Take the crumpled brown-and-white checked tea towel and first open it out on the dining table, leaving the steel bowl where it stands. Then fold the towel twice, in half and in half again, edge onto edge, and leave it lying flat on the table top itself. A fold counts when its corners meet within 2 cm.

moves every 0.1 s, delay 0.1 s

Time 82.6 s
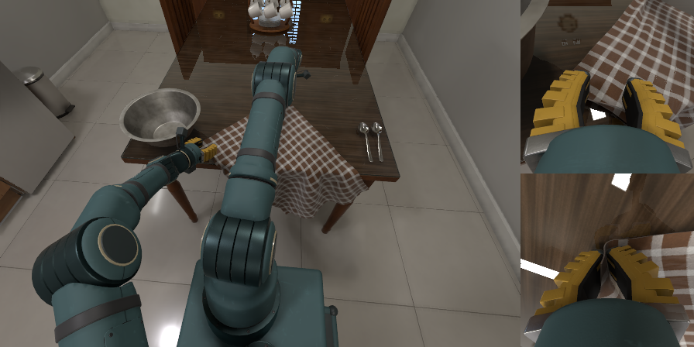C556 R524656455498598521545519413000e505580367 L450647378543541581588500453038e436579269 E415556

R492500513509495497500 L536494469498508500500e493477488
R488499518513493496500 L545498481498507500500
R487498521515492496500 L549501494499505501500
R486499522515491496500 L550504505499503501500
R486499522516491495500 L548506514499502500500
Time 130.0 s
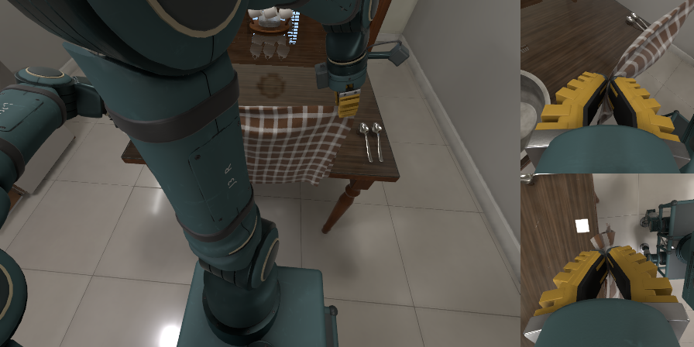C556 R543582350528596499497500400000e481507287 L447581353574547548555500416001e437544251 E415556

hold
hold
hold
hold
hold
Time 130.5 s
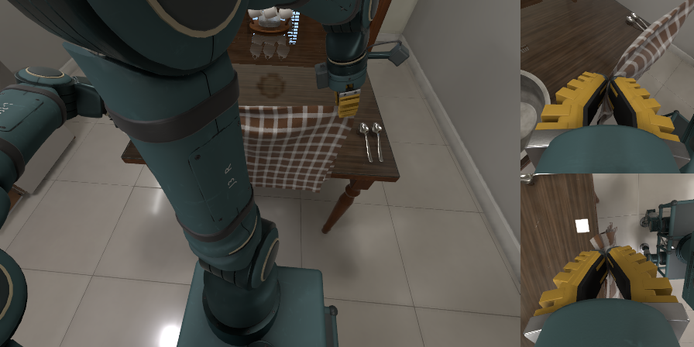C556 R543582350528596499497500400000e481507287 L447581353574547548554500416001e437544251 E415556

hold
hold
hold
hold
R503515500 L502515500
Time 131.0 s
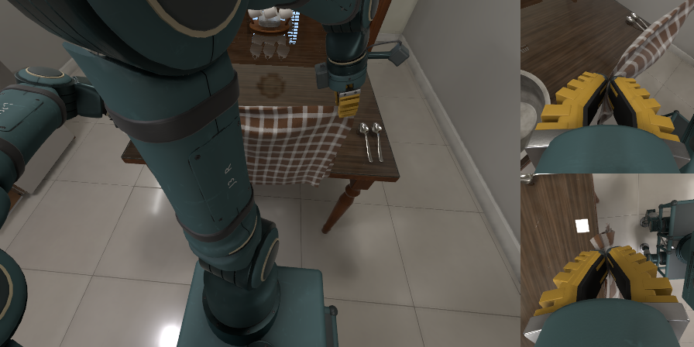C556 R543582350528596499497500400000e481507287 L447581353574547548555500416001e437544251 E415556

R507532501 L505532501500499500500
R509545502 L507545502500498500500
R508548502 L508547502500498500500
R508550501 L507551500500498500500
R509549502 L507550502500497500500
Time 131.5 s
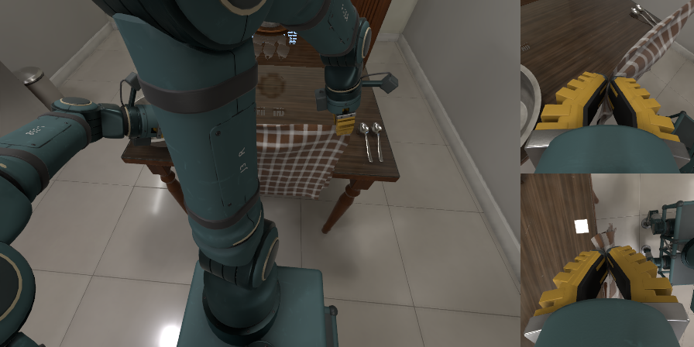C556 R547601350528596499497499400000e488508300 L450601354573547550556500417001e434549254 E415556

R509550504 L508551504500496500500
R508549507 L509550507500496500500
R508548513501500501500 L508548512501496500500
R508545517 L508545517501495500500
R508537519500500501500 L507537519500494500500
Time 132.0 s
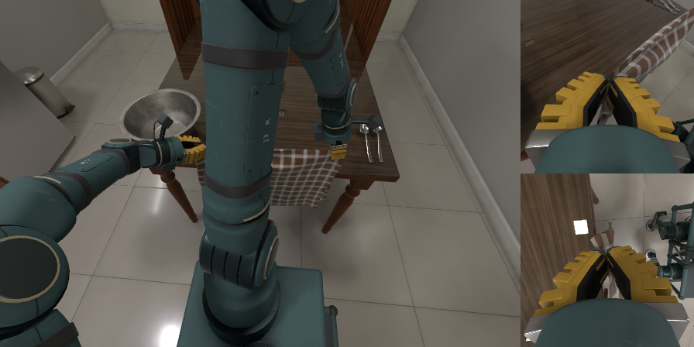C556 R551625354527596499497500400000e496515317 L454625357570546554561500421001e432559259 E415556

R507529521500500501500e516520529 L507529519500494499500
R507526528500498501500 L506526521501494499500
R507526535500496501500 L507527522501493500500
R506521541501494501500 L507522520501494500500
R505516542501492501500 L507516515501495500500
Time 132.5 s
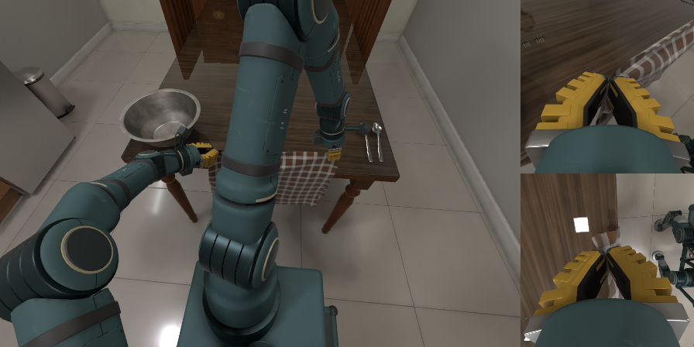C556 R555644369525597499501499400000e506529337 L458643369563545563570500429001e436577268 E415556

R504511542500491500500 L506512512500496500500
R502509544500490500500 L506510511500496499500
R501508545501489500500 L506509510501496499500
R500508544501489500500 L506508509501497500500
R497508545501489499500 L506508508500497500500
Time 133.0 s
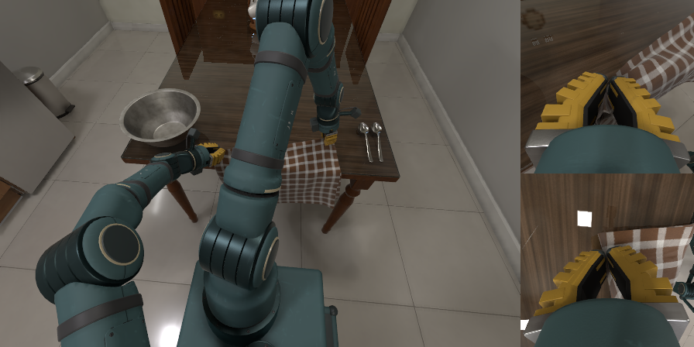C556 R557649393524597504518500402000e510541347 L461649375559544567575500434001e439584271 E415556

R495508545500489499500 L505508508500497500500
R492507545500488499500 L504507507
R491506542501488500500 L504505505500498500500
R488505541501488500500 L504505504500498500500
R485504541501488499500 L504504503
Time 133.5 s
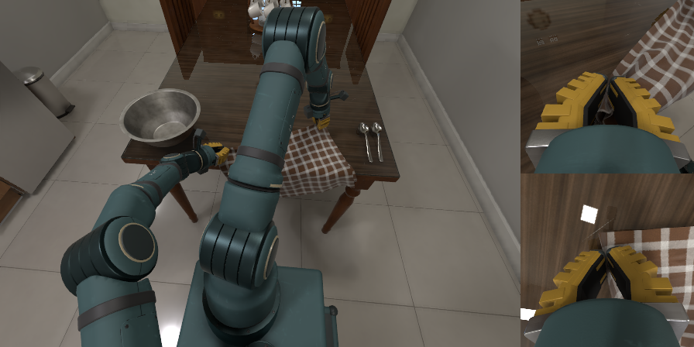C556 R555653414523597509537499407000e512550354 L464653379557544570578500437001e442587273 E415556

R483504540501488499500 L503504503500499500500
R482504538501488499500 L502503502
R479504538501487499500 L503503502500499500500
R477505536501488499500 L501503503500498500500
R477504531501491499500 L496503506501497499500
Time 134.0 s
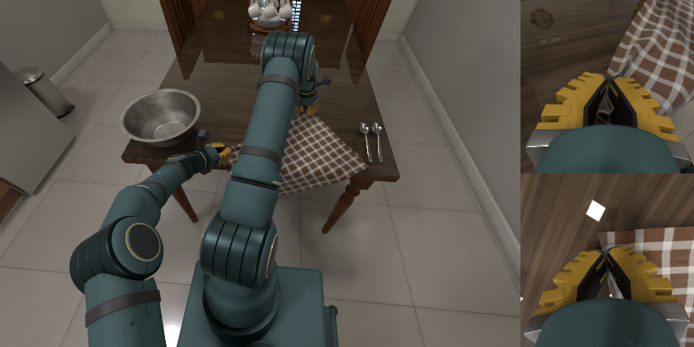C556 R544655437522596515559499419000e510566362 L465655380555544571579500439001e443589274 E415556

R478502524501494499500 L489502510501496499500
R479501518 L483501513500495500500
R482501512501501500500 L480500515500494500500
R483500510501503500500 L478500516501494499500
R485500508500503500500 L479500515501494499500
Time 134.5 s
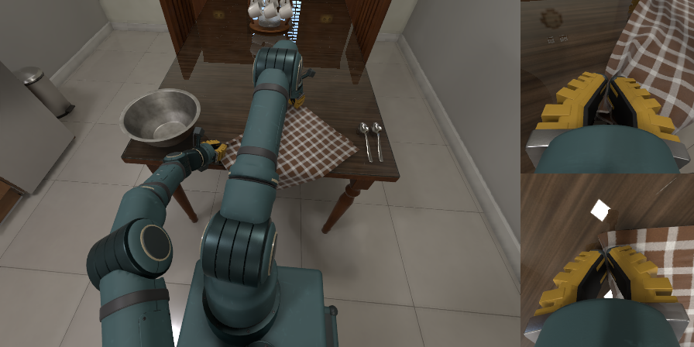C556 R533656448522596518563500422000e504572366 L458655387549543576584499446001e446597275 E415556

R491500505 L487500509501496500500
R498500501 L496500503
hold
hold
hold
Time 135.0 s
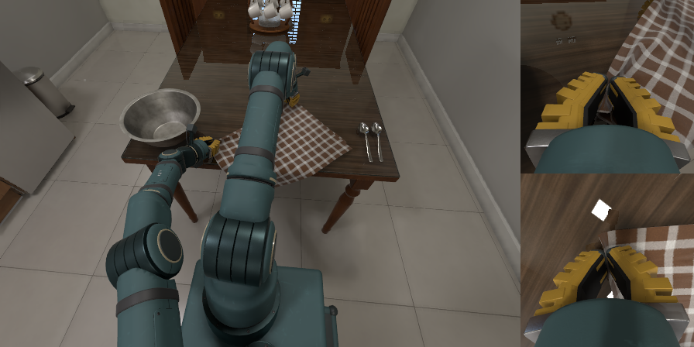C556 R530656450522596517562500421000e503574366 L454655390546542578586500449001e447601276 E415556

R500500500
hold
hold
hold
hold
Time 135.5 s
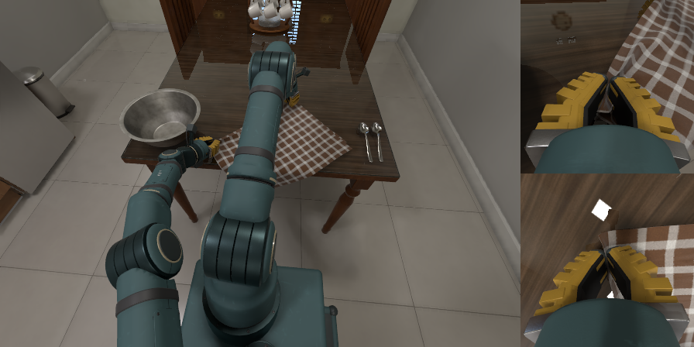C556 R530656450522596517562500421000e503574366 L454655390546542578586500450001e447601276 E415556

hold
L500500500500500500510
hold
hold
hold
hold
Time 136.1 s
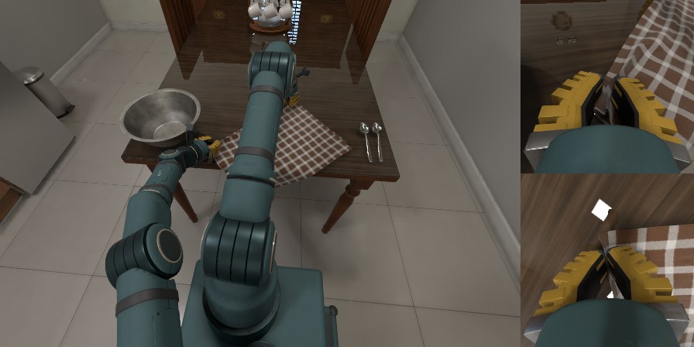C556 R530656450522596517562500421000e503574366 L454655390546542578586500450013e447601276 E415556

hold
L500500501500500500509
hold
L500500500500500500509
hold
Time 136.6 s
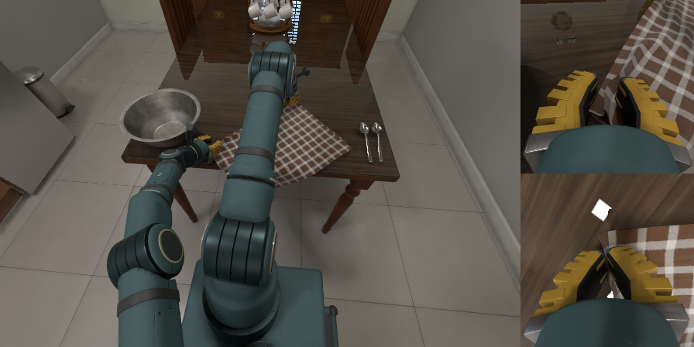C556 R530656450522596517562500421000e503574366 L454655390546542578586500450033e447601276 E415556

L499499500
L500492502499497500500
L502483503498493501500
L503476500498491501500e493463497
L502475494498491501503e487459491
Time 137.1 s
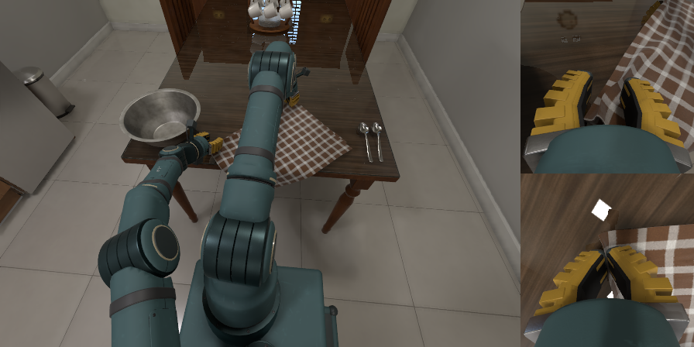C556 R530656449522596517562500421000e503574366 L454649390539544581590500457033e446592275 E415556

L499478480498494501500
L498483465499497500508
L495485455499500500500
L492487452498501501506
L489489453497502501500
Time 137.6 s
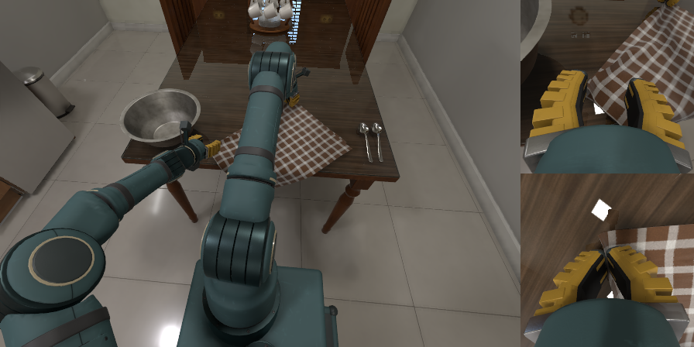C556 R530657450522596517562500421000e503574366 L452640373533547582593500462049e424575260 E415556

L485491452496504501503
L484494457496504502500
L485496464496503502500
L490499478497502501500
L495500491498501500500
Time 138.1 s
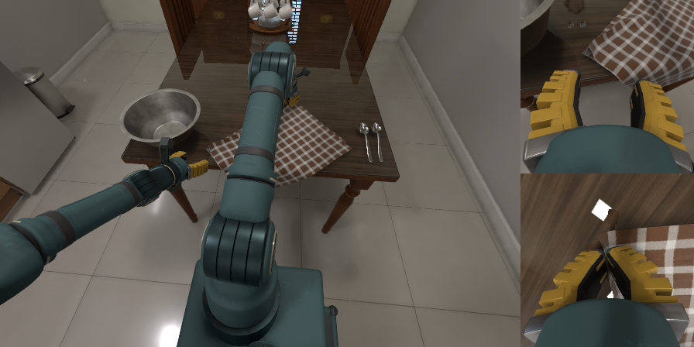C556 R530657450522596517562500421000e503574366 L445636353535552578591500458054e416564248 E415556

hold
hold
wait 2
R500500500500500500511
hold
R500500501
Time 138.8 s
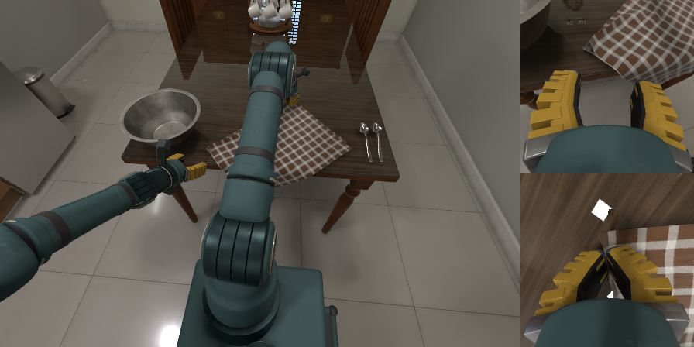C556 R530657449522596517562500421000e503574366 L444636352536553577591500458054e417561247 E415556

hold
hold
hold
R500500500500500500508
hold
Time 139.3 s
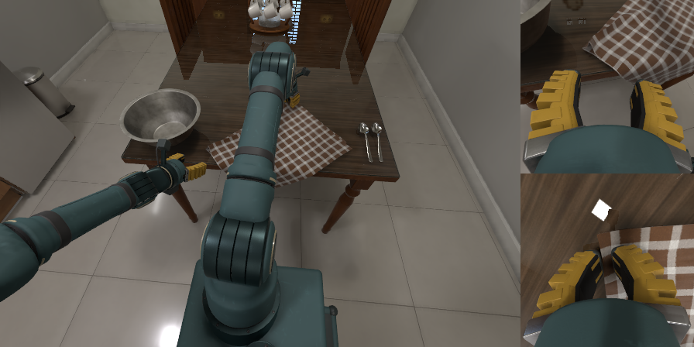C556 R530657450522596517562500421013e503574366 L444636352536553577591500458054e417561247 E415556

R499500500
hold
R499500501500500500507
R499500502
R496500506
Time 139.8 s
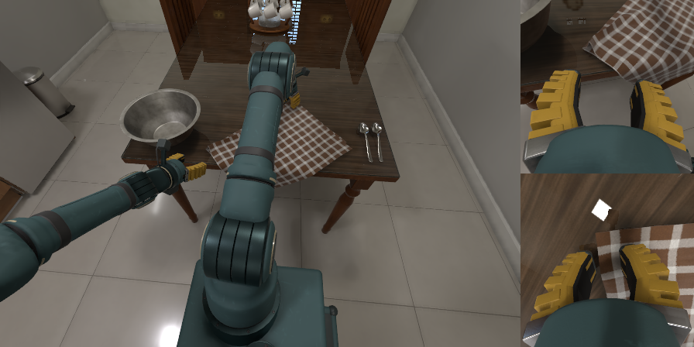C556 R530657450522596517562500421031e503575367 L444636352536553577591500458054e417561247 E415556

R489499514
R485492518
R487478515
R490465507500502501505
R488461495500506502500
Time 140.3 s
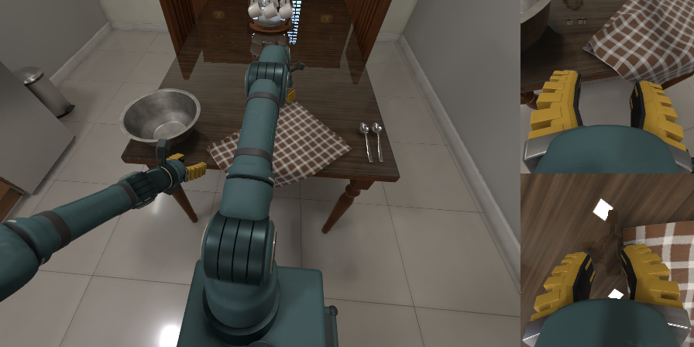C556 R524650457522596517561500421031e500579368 L444636352536553577591500458054e417561247 E415556

R484468484500511503500
R480482476501515504500
R478495472500517504500
R478502471500517504500
R477502471500518505500
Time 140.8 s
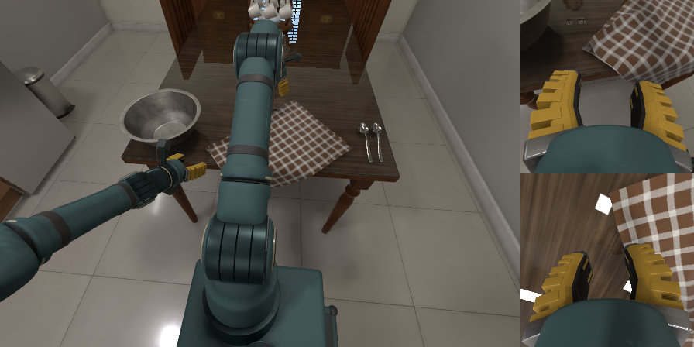C556 R516640448520597513544503410038e496562363 L444636353536553577591500458054e417561247 E415556

R478501470500518505500
R477502470500518505500
R477502471500518505500
R477502471500518505500
R478502471500517505500
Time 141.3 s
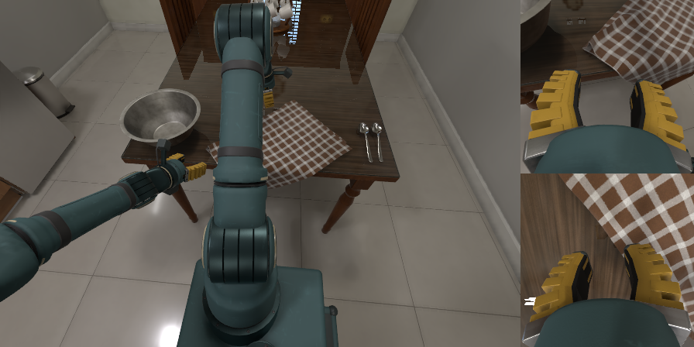C556 R502641431514599508508507401038e488546355 L445636352536553577591500458054e417561247 E415556

R477502471500518505500
R477502472500518505500
R477502471500518505500
R478502471500517504500
R478501471500517504500
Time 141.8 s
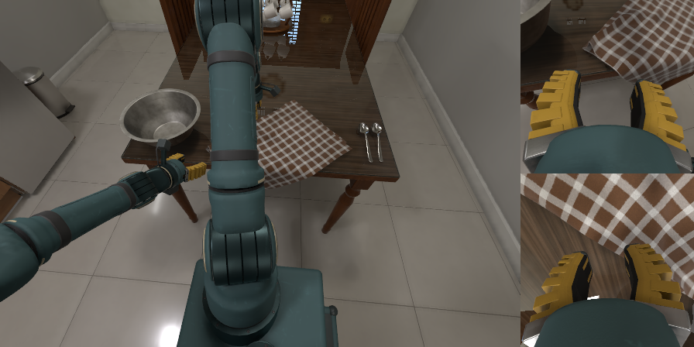C556 R490642415508600506474507404038e484537348 L444636352536553577591500458054e417561247 E415556

R477502471500518505500
R477502471500518505500
R478502472500517505500
R478502471500517505500
R477502471500518505500
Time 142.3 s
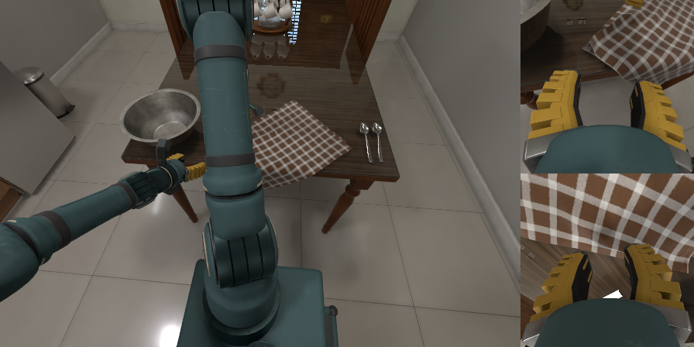C556 R479643401501600505447505415038e482531342 L444636352536553577591500458054e417561247 E415556

R478504472500517504500
R480509475500516504500
R484515479500513504500
R490522487500508502500
R496528494
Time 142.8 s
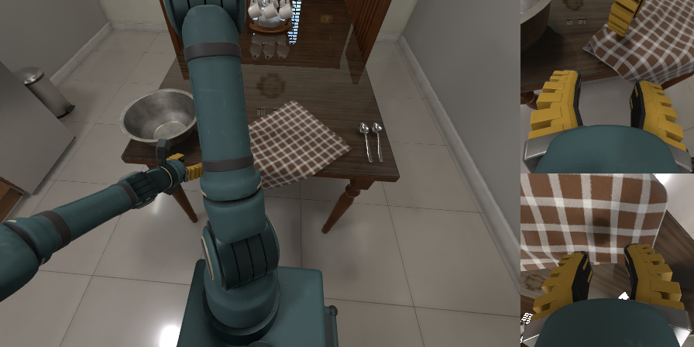C556 R468647387495600506424500435038e479528338 L444636352536553577591500458054e417561247 E415556

R499529499
R500524500
R500512500
R500503500501500501497
hold
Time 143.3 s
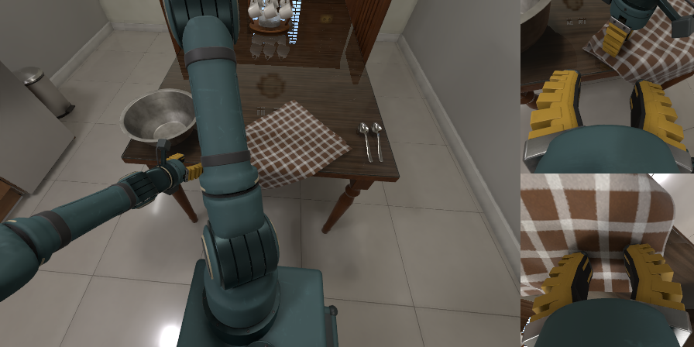C556 R467658386495600507422500437037e477534345 L444636353536553577591500458054e417561247 E415556

R500503500500500500500
hold
hold
hold
hold
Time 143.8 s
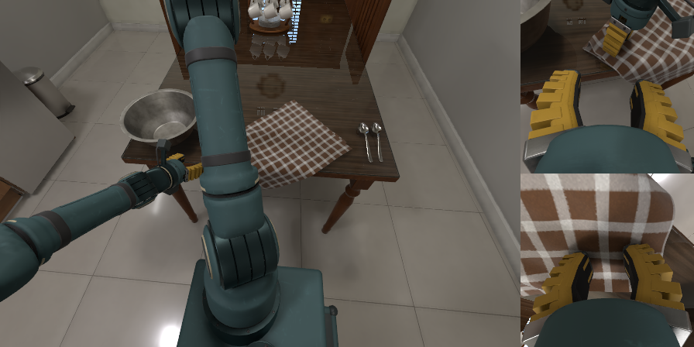C556 R467658386495600507422500437036e477534345 L444636353536553577591500458054e417561247 E415556

R500502500
R500501501
R499501506500502500500
R498501513501505501500
R497501519501507501500
R497501522501507501500
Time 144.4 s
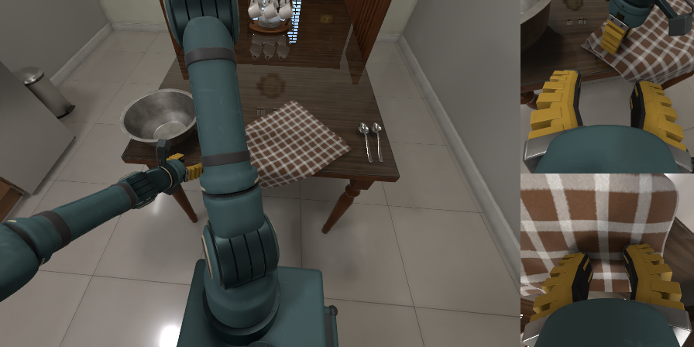C556 R466658389494600508419500441036e476536346 L444636352536553577591500458054e417561247 E415556

R496501521502507501500
R497501519502507501500
R498501513
hold
hold
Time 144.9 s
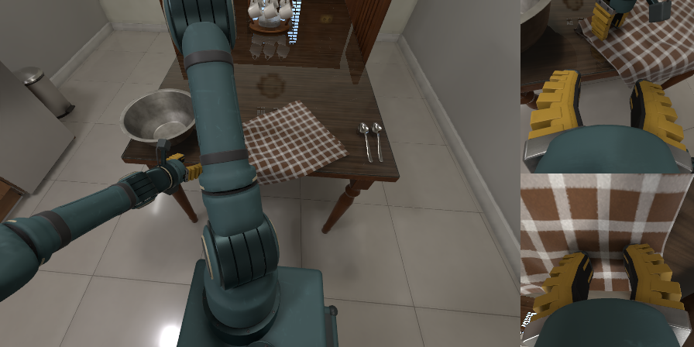C556 R465658398494599510414500449036e474538348 L444636352536553577591500458054e417561247 E415556

hold
hold
hold
R500501501500501500500
R499501507501504500500
R498501517502507500500
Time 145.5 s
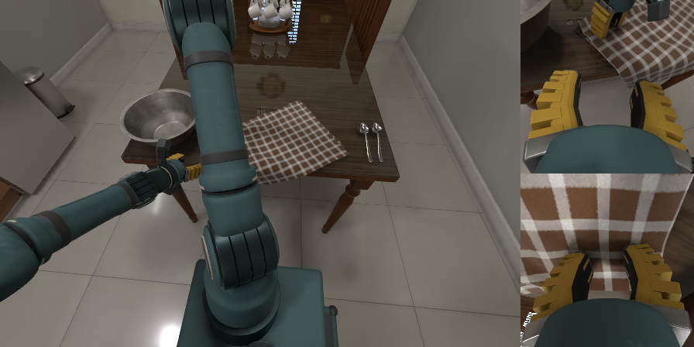C556 R465658399494599511412500452036e474539348 L444636353536553577591500458054e417561247 E415556

R498501524502510501500
R497501527502511501500
R497500529503512501500
R496500530504512501500
R496500530504512501500
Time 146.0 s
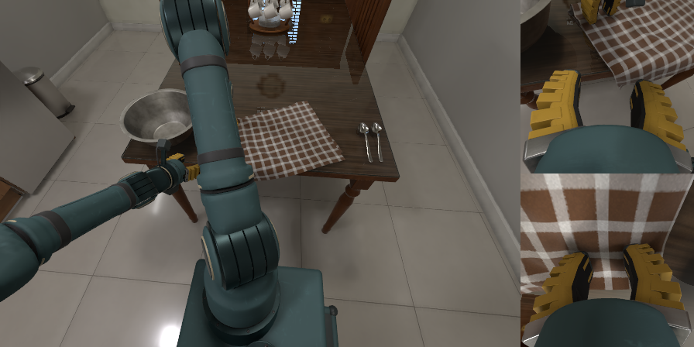C556 R464658411495599515405500468036e471543351 L444636352536553577591500458054e417561247 E415556

R496500530504512501500
R495499530504512501500
R495499529505511500500
R496499529505511500500
R495499529505511501500
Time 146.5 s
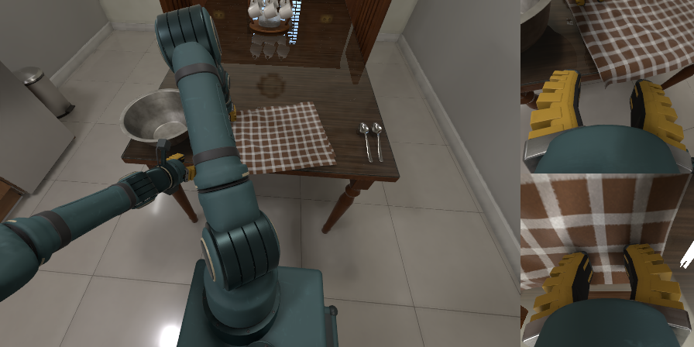C556 R462658427498597523401501489037e466550355 L444636352536553577591500458054e417561247 E415556

R496500530505511501500
R496501530505511500500
R495501527505510500500
R495502524504509500500
R498502517503506500500
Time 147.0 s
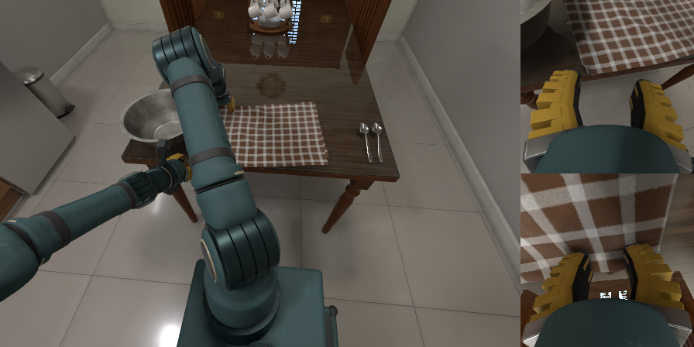C556 R459658443504595532401500510037e459562359 L444636353536553577591500458054e417561247 E415556

R499502508
hold
hold
R501486499 L514502505500498500495
R505472498500500500505 L529505509499497500489e480537498
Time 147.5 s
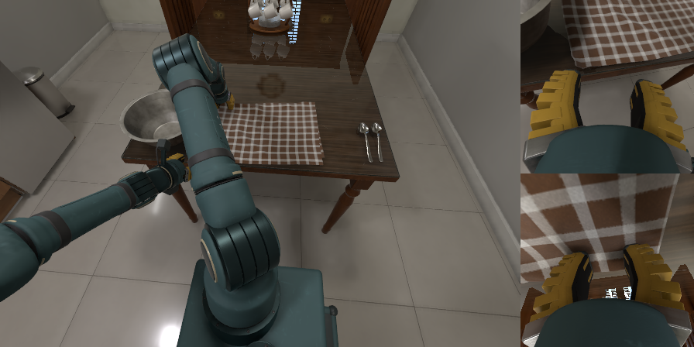C556 R459656445504594533401500513037e459563359 L447637353535553577591500459054e415564247 E415556

R521470496 L540506510497496501500e480553502
R539480494500498500511 L544504513498494501485e491552510
R551491493 L547505515498493501500e503546517
R553498492500498500505 L546506514499493501495e513535522
R553501492500498500500 L546508513499493500500
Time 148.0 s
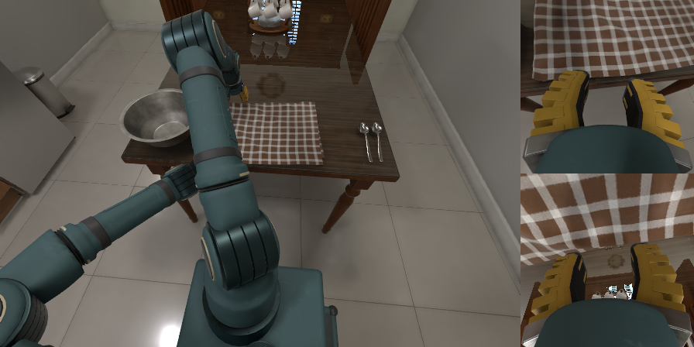C556 R476646443504594533401500511054e467553357 L467639359528557578594500467037e412584251 E415556

R554501492500498500504 L547509513500493500496
R554502492500498500500 L548510512500493501500
R553501492500497500505 L547511511500493500497e532519526
R554501492e521499500 L547512512500493500500e538511527
R553502492500498500503e533499499 L546512511500493500497e542501526
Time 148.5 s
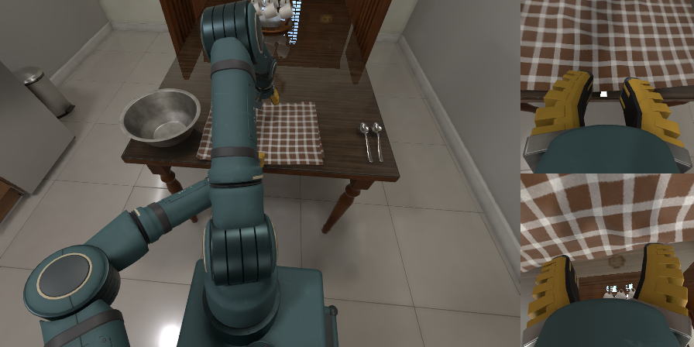C556 R504647438502594534400500506067e485549357 L492644365517557580598499479033e426595265 E415556

R547501493501498500500e536499499 L542509510500494500500e542491523
R541500494e528500498 L534508507500495500500e536493517
R522500496500499500500 L519504504e522497510
L505502502e508501504
hold
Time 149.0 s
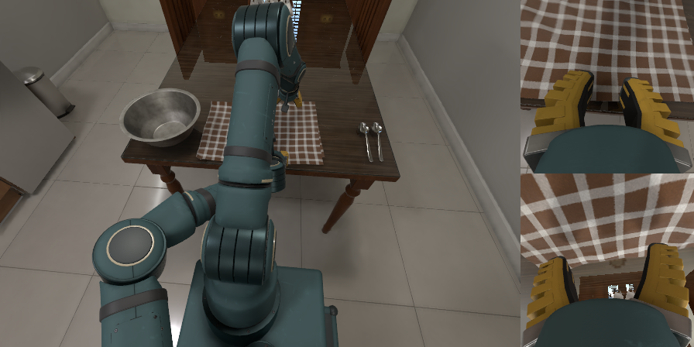C556 R523647435501594534400500504071e498549356 L509648369510557581599500488031e445593275 E415556

hold
hold
L500500500
hold
R499501500
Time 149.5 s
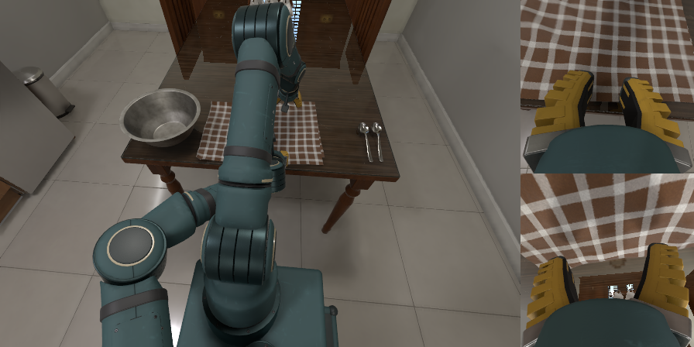C556 R523648435501594534400500504071e498549356 L509648369511557581599499487031e445594275 E415556

hold
hold
hold
R500511500 L500510505500499500500e508499503
R500523500 L500519509500498500500e515501506
